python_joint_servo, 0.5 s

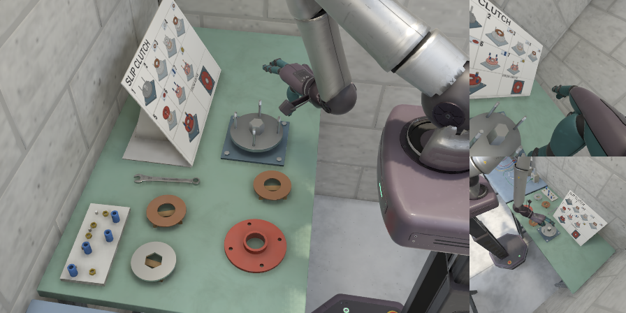R joints 26 64 -19 128 10 -71 19, 360 -331 1037, 26 -38 -89, 54 -71 46, 96, tips 17 -4 124, 24 126 114, 4 123 122, -9 33 67, -20 33 62. Torso joints 928. Base. Camera 308 679 1875, 11 -68 -73, -99 -16 0
arm.servo_j([0.451, 1.111, -0.330, 2.242, 0.168, -1.233, 0.339])
arm.gripper.move(0.096)
arm.move_thumb(0.017, -0.004, 0.124)
arm.move_index(0.024, 0.126, 0.114)
arm.move_middle(0.004, 0.123, 0.122)
arm.move_ring(-0.009, 0.033, 0.067)
arm.move_little(-0.020, 0.033, 0.062)
torso.move(0.928)
base.move(0.000, 0.000, 0.000)

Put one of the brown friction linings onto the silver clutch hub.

arm.servo_j([0.619, 1.156, -0.376, 2.253, -0.167, -1.342, 0.232])
arm.move_index(0.024, 0.127, 0.113)
arm.move_ring(-0.009, 0.032, 0.068)
arm.move_little(-0.019, 0.033, 0.062)
